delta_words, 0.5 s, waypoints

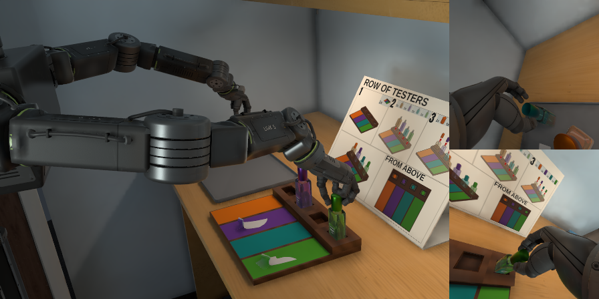R 179 486 820, 1 100 5, 100 -1 -6, 20, tips 13 23 105, 20 57 106, 6 55 105, -8 36 47, -18 35 43. L 2 499 1439, 0 100 0, -53 0 -85, 38, tips 12 -14 104, 20 -65 105, 5 -65 105, -8 -34 56, -18 -33 50. Base. Camera 604, -5 39 92, 99 12 0

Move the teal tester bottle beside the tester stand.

R right 0 open 19t500490499i500509499m499510500r500498507l500498504 L down 11 tipaway 0 close 15t500493500i500508500m500510500r500500500l500500500 B500500500
